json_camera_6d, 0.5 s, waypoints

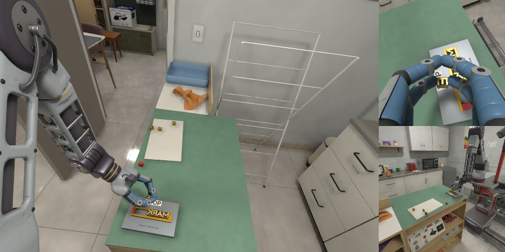R -139 252 634, 66 64 40, -34 73 -60, 0, tips 18 -5 145, 18 6 145, -18 16 146, -18 -15 146. Base. Camera 730, 10 -73 -68
{"arm": {"position": [-0.139, 0.252, 0.634], "rotation": [0.669, -0.259, -0.696, -0.340, 0.726, -0.597], "gripper": 0.000, "thumb": [0.018, -0.005, 0.145], "index": [0.018, 0.006, 0.145], "middle": [-0.018, 0.016, 0.146], "ring": [-0.018, -0.015, 0.146]}, "base": [0.000, 0.000, 0.000]}

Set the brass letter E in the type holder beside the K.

{"arm": {"position": [-0.152, 0.281, 0.627], "rotation": [0.697, -0.461, -0.550, -0.135, 0.668, -0.732], "gripper": 0.000, "thumb": [0.018, 0.006, 0.140], "index": [0.018, -0.011, 0.137], "middle": [-0.018, -0.002, 0.138], "ring": [-0.018, 0.003, 0.138]}, "base": [0.000, 0.001, 0.000]}
